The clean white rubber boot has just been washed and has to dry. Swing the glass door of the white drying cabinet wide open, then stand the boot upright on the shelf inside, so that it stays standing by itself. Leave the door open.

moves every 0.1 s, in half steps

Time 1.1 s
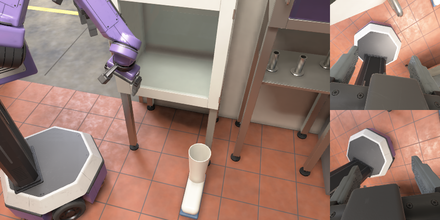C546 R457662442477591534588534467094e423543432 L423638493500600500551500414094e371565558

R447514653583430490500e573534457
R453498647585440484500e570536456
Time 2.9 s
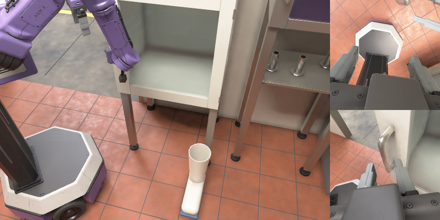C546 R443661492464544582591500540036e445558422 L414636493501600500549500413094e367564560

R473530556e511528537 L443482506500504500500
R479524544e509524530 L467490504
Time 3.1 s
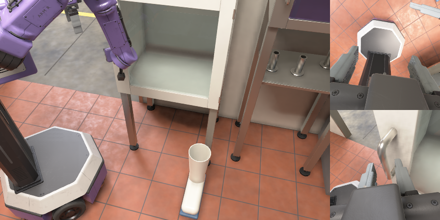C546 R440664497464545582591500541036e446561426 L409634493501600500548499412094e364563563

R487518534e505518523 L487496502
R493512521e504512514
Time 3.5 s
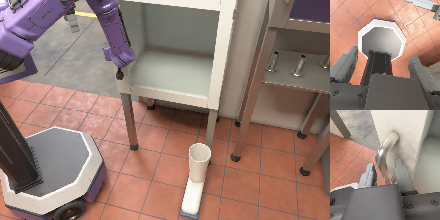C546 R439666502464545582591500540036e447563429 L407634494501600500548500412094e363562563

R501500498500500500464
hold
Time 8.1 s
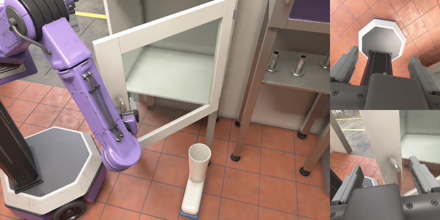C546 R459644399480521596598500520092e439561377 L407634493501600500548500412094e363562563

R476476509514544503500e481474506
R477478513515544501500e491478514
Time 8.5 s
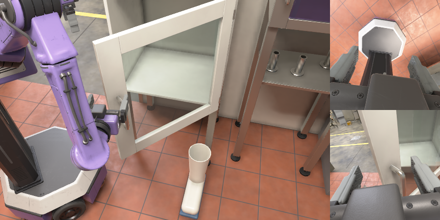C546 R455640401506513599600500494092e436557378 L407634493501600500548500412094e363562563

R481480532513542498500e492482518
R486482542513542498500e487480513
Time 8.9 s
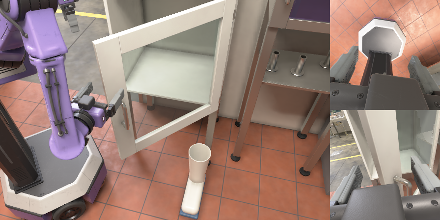C546 R453637409530506595595500470092e435554381 L407634493501600500548500412094e363563563

R504494552504518499500e504492520
Re504498512
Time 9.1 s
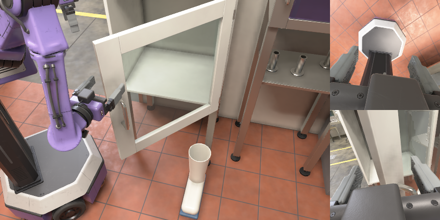C546 R454637414535504594594500465092e435553383 L407634494501600500548500412094e363562563

hold
hold
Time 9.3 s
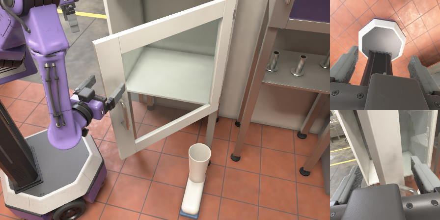C546 R454637414535504593594500465092e435553384 L407634493501600500548500412094e363562563

hold
R504498514501502498500
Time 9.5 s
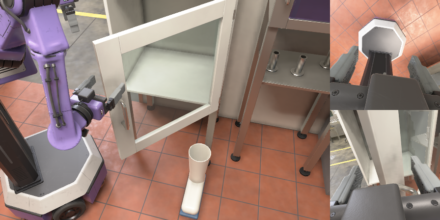C546 R454637414535504593594500465092e435553384 L407634493501600500548500412094e363562563

R509498524501502498460
R517500512500504500460
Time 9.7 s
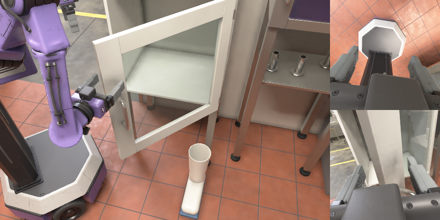C546 R455636417536504593593500464065e435553384 L407634493501600500548500412094e363562563

R524502485497506503460
R534502454492508504500
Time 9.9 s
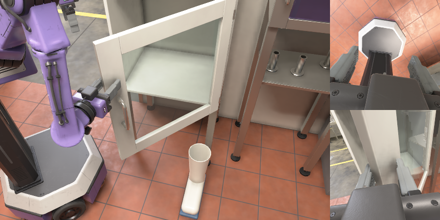C546 R457637415538505592593500462040e435552384 L407634494501600500548500412094e363562563

R547502435488510504493e494496498
R563504420485510506500e497498497
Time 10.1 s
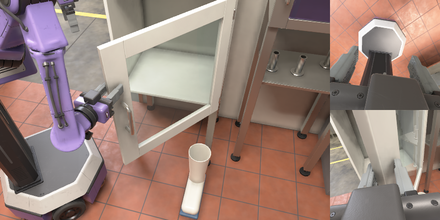C546 R461637409540509591592500460034e434552384 L407634493501600500548500412094e363562563

R577504410485514508490e500502494
R589506405484516509494e501506492
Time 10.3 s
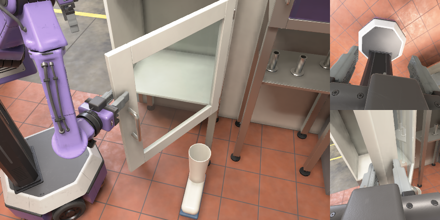C546 R467637400544514589590500456029e434552383 L407633493501600500548500412094e363562563

R598506408482516509490e506510494
R606506411482516509495e512514496
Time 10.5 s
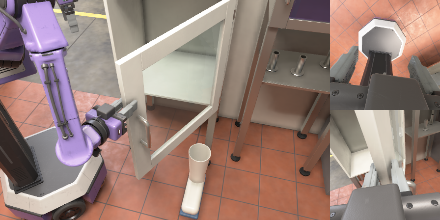C546 R475637392547519586588500452024e434553382 L407633493501600500548500412094e363562563

R612506417482516511500
R618506423482516511500
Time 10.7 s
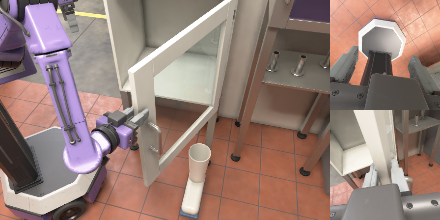C546 R484638384550525583586500448024e435554381 L407633493501600500548500412094e363562563

R624506432482516511507
R628506439482516511500e532532506
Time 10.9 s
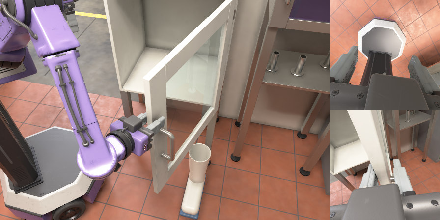C546 R495638378552531579583500445031e437557381 L407634493501600500548500412094e363562563

R625506436484518511506e536538506
R623504440484518511500
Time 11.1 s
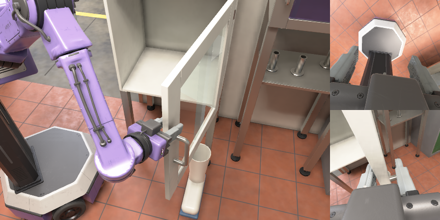C546 R503639374554535576582500442037e440560381 L407634494501600500548500412094e363563563

R626504445484518511507
R630504453484518511500
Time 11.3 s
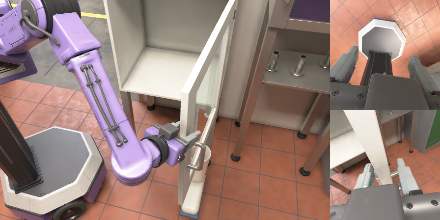C546 R516639368557542571578500437044e443563381 L407634493501600500548500412094e363562563

R632506459483518513507
R628504469485518512500e540564507 L499500502
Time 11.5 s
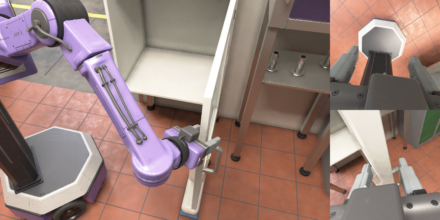C546 R527640365558548566575500434051e446568381 L407634493501600500548500412094e363562563

R622504475485516512506e538570506
R606504485488514511500e532570504
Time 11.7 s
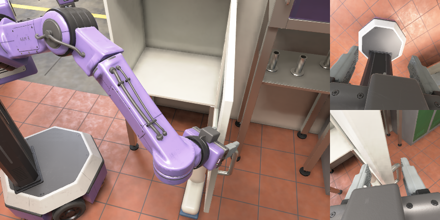C546 R538640362559552562572500431057e450574381 L407634493501600500548500412094e363562563

R590504490491512508503e523566499
R567502495492510506500
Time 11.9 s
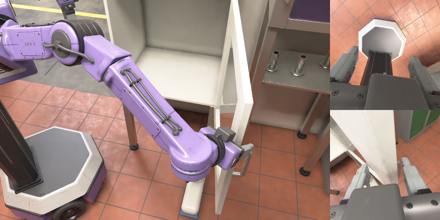C546 R545640362559555558570500428060e452580381 L407634494501600500548500412094e363563563

R550500496494508504500
R528500499
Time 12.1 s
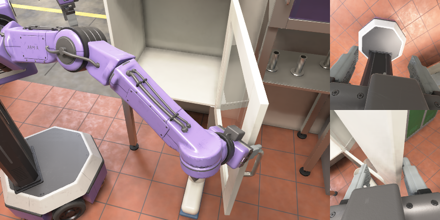C546 R549640361560557556568500427060e453584381 L407634494501600500548500412094e363562563

hold
R503500499
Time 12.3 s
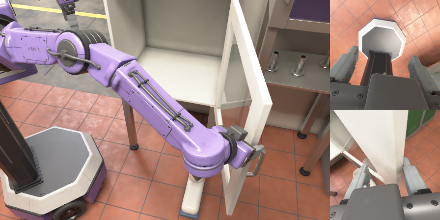C546 R550640361560557556568500427060e453586381 L407634494501600500548500412094e363562563

hold
hold
R490492492500500500524
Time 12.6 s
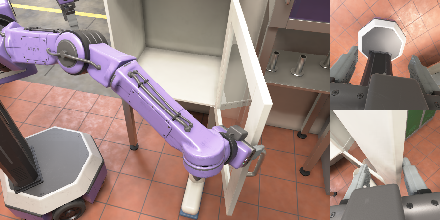C546 R550640361560557556568500427060e453586381 L407634494501600500548500412094e363562563

R478480482
R461462466
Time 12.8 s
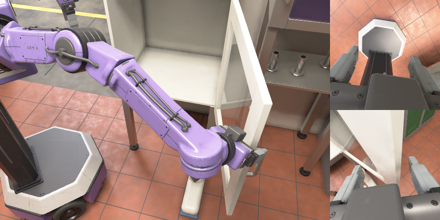C546 R548639359560557556568500427084e453584380 L407634494501600500548500412094e363562563

R449452458500502500500
R447466468497508503500
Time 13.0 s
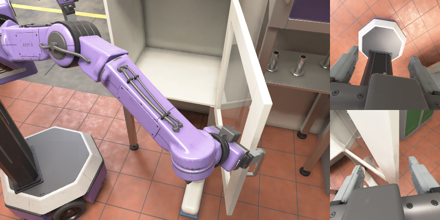C546 R543634355561557555567500426084e451580379 L407634493501600500548500412094e363562563

R453488491494516506500e491434547
R460512518492528512500
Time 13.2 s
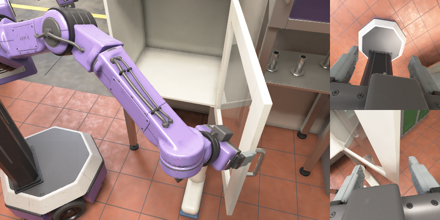C546 R539634355562560551563500423084e450574382 L407634493501600500548500412094e363563563

R466528537489536515500
R468542553488540517500
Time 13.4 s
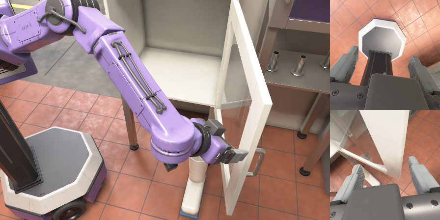C546 R537636359565564542554500416084e450569390 L407634494501600500548500412094e363563563

R472550560490540518494
R473558567492540518500e503484623
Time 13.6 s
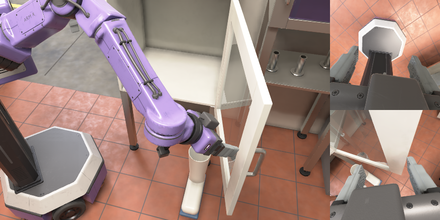C546 R535640362566567534546500411078e450565401 L407634494501600500548500412094e363563563

R476562572492540518496
R477568581494540519500
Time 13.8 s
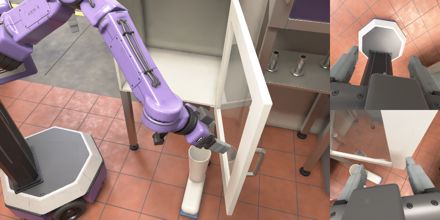C546 R532646370565572522532500405074e450564411 L407634493501600500548500412094e363562563

R479570588494542519496
R481574595496542518500e488526618
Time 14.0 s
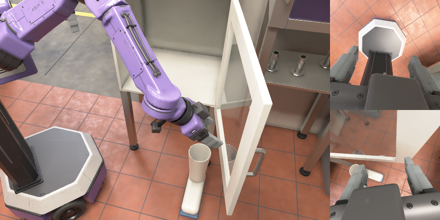C546 R531652378564576513520500402070e450565422 L407634494501600500548500412094e363562563

R486576599497540516495e483534614
R489580602499538515500e480540603
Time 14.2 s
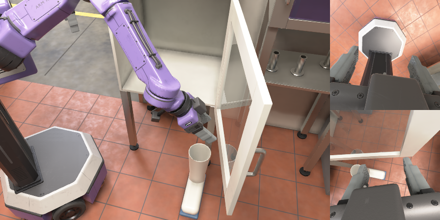C546 R530659386561579505508500400065e448568432 L407634494501600500548500412094e363562563

R491580604501536511496e478542592
R492580605499534508500
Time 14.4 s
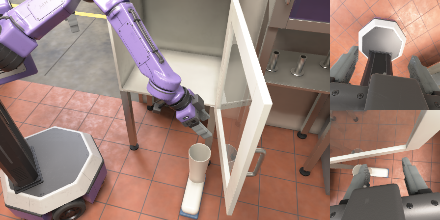C546 R529666395559581498496500400061e447571440 L407634494501600500548500412094e363563563

R494578606500532506496
R497578604501530504500
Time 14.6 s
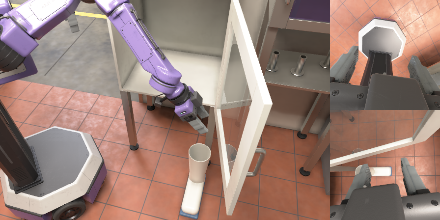C546 R529673405556582492487500401057e445575447 L407634494501600500548500412094e363563563

R497580604499526502496
R499580603500524500500
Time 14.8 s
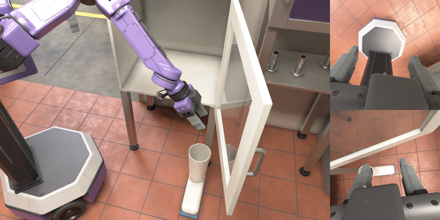C546 R528680413555582488479500402053e443579451 L407634494501600500548500412094e363563563

R499576599499520497500
R500552570499514496500e497524514
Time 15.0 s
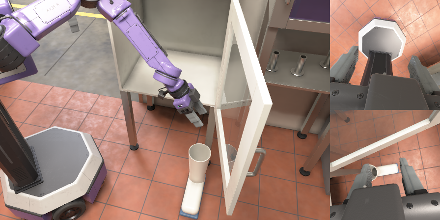C546 R528687422555582484473500404053e442583454 L407634494501600500548500412094e363563563

Re506502494
R499514521501504498500
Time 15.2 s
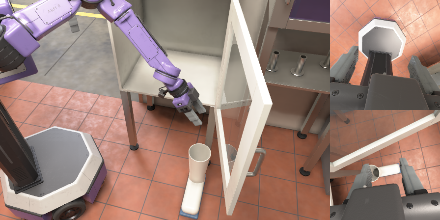C546 R528689425556581483471500404053e443584455 L407634494501600500548500412094e363563563

R497534541499506497500
R496562570498510493500e519526487
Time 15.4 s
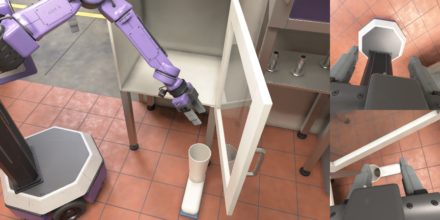C546 R528692428556581482469500405053e444583453 L407634493501600500548500412094e363562563

R493580590496512488500e507554511
R489586591495512484500e493582534
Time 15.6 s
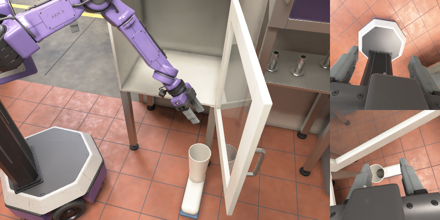C546 R528699436558578478465499406053e445587452 L407634494501600500548500412094e363562563

R478588585494508481500e481594544 L500500500
R470584572492506478500e483586532
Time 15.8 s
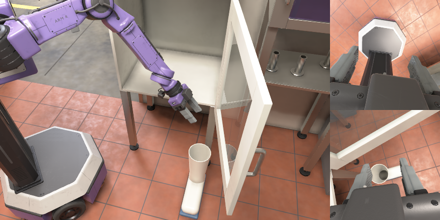C546 R526707443562575475463499407053e444595456 L407634494501600500548500412094e363562563

R470566553494502481500e488566517
R477546532496502486500e493544508
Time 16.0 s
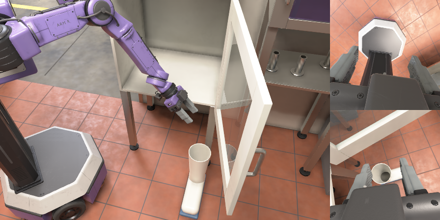C546 R523712447566570473462499408053e443601458 L407634494501600500548500412094e363562563

R486524516499500491500e496526505
hold
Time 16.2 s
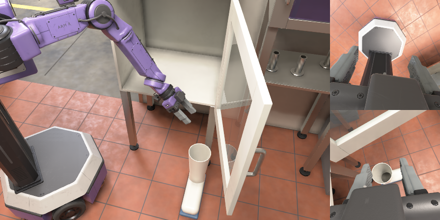C546 R522714449567569472462500408053e443604458 L407634494501600500548500412094e363562563

hold
R500500500
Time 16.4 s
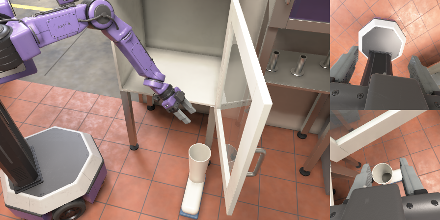C546 R522714449568568472462500408053e442604459 L407634494501600500548500412094e363562563

hold
hold
R500506500e501506498 L500506500e499506497
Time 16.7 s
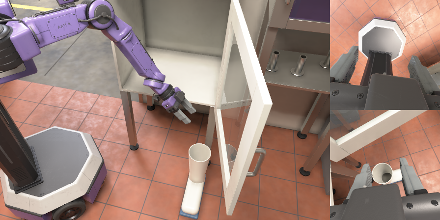C546 R522714449568568472462500408053e442604459 L407634494501600500548500412094e363562563

R500516500e501516498 L500516500e499516497
R500528500e500528500 L500528500e500528500
